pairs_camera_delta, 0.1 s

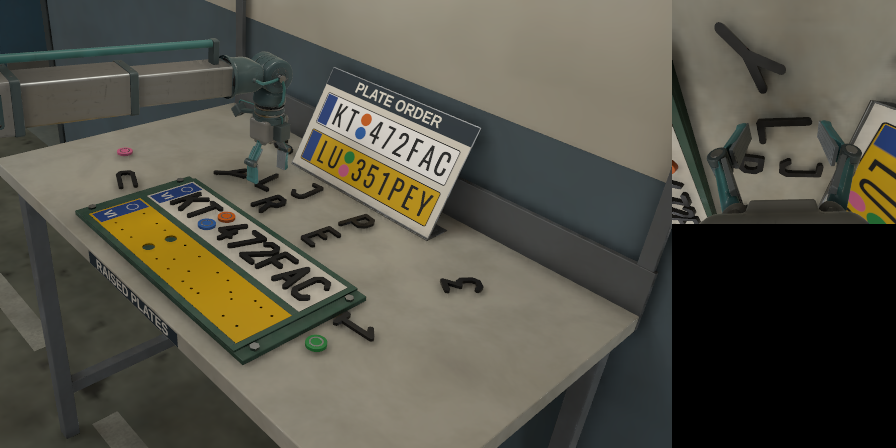R -150 -112 1528, -7 86 51, 61 -37 70, 83. Camera 710, 7 -86 -51

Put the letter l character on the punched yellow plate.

position x=-1 y=+11 z=+6
